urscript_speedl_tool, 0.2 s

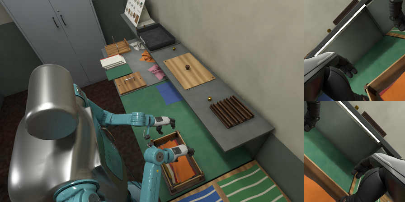R 52 867 401, 19 98 8, 90 -21 38, 57, tips 15 11 124, 21 83 126, 4 83 125. L -17 866 568, 19 98 8, -91 21 -37, 57, tips 15 -10 124, 21 -82 126, 4 -83 125. Base. Camera 1064, -9 73 68, 99 12 0

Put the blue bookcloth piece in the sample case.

speedl(in_tool([0.000, 0.000, 0.000, 0.00, 0.00, 0.00]), a=5) # right
rq_move(102) # right
set_thumb([0.000, 0.000, 0.000]) # right
set_index([0.000, 0.000, 0.000]) # right
set_middle([0.000, 0.000, 0.000]) # right
speedl(in_tool([0.000, 0.000, 0.000, 0.00, 0.00, 0.00]), a=5) # left
rq_move(103) # left
set_thumb([0.000, 0.000, 0.000]) # left
set_index([0.000, 0.000, 0.000]) # left
set_middle([0.000, 0.000, 0.000]) # left
set_base([0.031, 0.177, 0.02])
